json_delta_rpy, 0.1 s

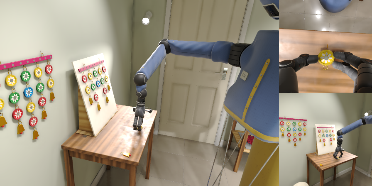R 650 -340 26, 1 1 -100, 32 95 1, 40, tips 0 -31 159, 15 31 160, -15 31 160. Base. Camera 770 806 720, -9 -93 -35, -100 7 6

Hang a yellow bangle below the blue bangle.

{"arm": {"position": {"x": 9.1, "y": -5.0, "z": 23.4}, "rotation": {"roll": -1.0, "pitch": -3.1, "yaw": 0.1}, "grip": 0.16}}
